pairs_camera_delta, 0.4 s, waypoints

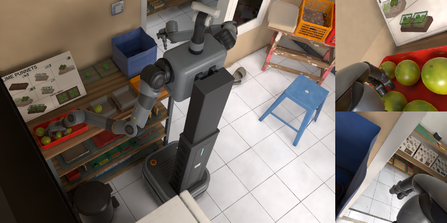R -32 -470 2259, -5 64 77, -32 -74 59, 96, tips 17 -13 122, 29 104 124, 6 107 125, -13 40 67. L -637 133 1917, -22 67 71, 98 16 15, 59, tips 16 -9 124, 27 -85 125, 6 -85 125, -13 -40 67. Base. Camera 1726, 7 -57 -82

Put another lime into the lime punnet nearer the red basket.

R: position x=+0 y=+0 z=+0 thumb thumb_x=+0 thumb_y=+1 thumb_z=+0 index index_x=+0 index_y=+2 index_z=+0 middle middle_x=+0 middle_y=-1 middle_z=+0 ring ring_x=+0 ring_y=+0 ring_z=+0 | L: position x=+0 y=+0 z=+0 rotation rx=+0.0 ry=-0.1 rz=+0.0 grip=-18 thumb thumb_x=+1 thumb_y=-11 thumb_z=+0 index index_x=-1 index_y=+10 index_z=+0 middle middle_x=+0 middle_y=+11 middle_z=+0 ring ring_x=+0 ring_y=+0 ring_z=+0 | base forward=+0 left=+0 turn_left=+0.0
